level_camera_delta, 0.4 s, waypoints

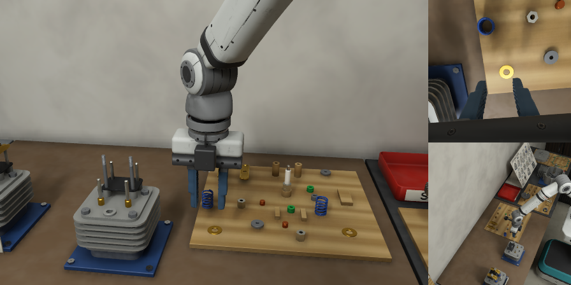R -9 379 630, -1 100 0, 99 1 -12, 35. Base. Camera 450, 0 40 92, 100 0 0

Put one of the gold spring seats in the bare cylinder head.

R511526500500500500500 B500500500
